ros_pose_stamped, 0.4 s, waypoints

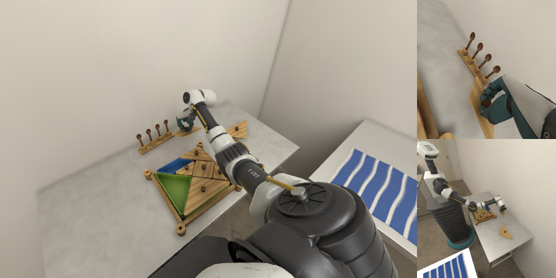R 611 -374 942, 0 0 -100, 87 49 0, 10, tips 15 31 124, 23 54 124, 6 58 125, -10 42 57, -22 41 52. Base. Head -40 46. Camera 56 -57 1530, 53 -44 -72, -64 -77 0
pose: {position: {x: 0.6106, y: -0.3736, z: 0.9421}, orientation: {x: -0.507, y: -0.862, z: 0.001, w: 0.001}}
gripper: {position: 0.0101}
thumb: {thumb_x: 0.0147, thumb_y: 0.0309, thumb_z: 0.1237}
index: {index_x: 0.0234, index_y: 0.0544, index_z: 0.1245}
middle: {middle_x: 0.0057, middle_y: 0.0577, middle_z: 0.1247}
ring: {ring_x: -0.0098, ring_y: 0.0416, ring_z: 0.0568}
little: {little_x: -0.0218, little_y: 0.0414, little_z: 0.0516}
base: {forward: 0.0000, left: 0.0000, turn_left: 0.000}
head: {pan: -0.698, tilt: 0.803}

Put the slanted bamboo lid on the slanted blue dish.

pose: {position: {x: 0.6111, y: -0.3562, z: 0.9460}, orientation: {x: -0.507, y: -0.862, z: 0.002, w: -0.001}}
gripper: {position: 0.0000}
thumb: {thumb_x: 0.0153, thumb_y: 0.0381, thumb_z: 0.1218}
index: {index_x: 0.0227, index_y: 0.0516, index_z: 0.1237}
middle: {middle_x: 0.0055, middle_y: 0.0538, middle_z: 0.1230}
ring: {ring_x: -0.0098, ring_y: 0.0418, ring_z: 0.0566}
little: {little_x: -0.0217, little_y: 0.0423, little_z: 0.0507}
base: {forward: -0.0001, left: -0.0005, turn_left: 0.000}
